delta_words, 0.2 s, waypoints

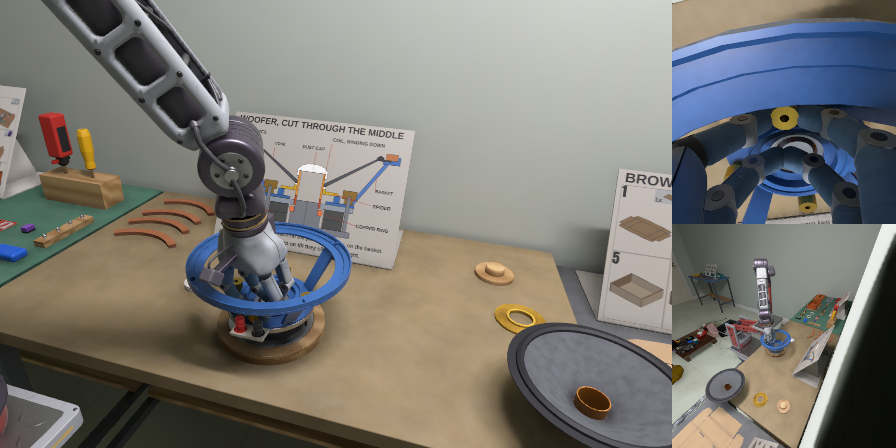R -95 405 530, 8 98 18, -90 0 44, 13, tips 18 -14 145, 18 16 145, -18 4 146, -18 -5 145. Base. Camera 488, 2 45 89, 100 -5 0

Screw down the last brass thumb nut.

R up 1 cw 1 close 13t500509497i500487496m500487494r500513494 B500500500
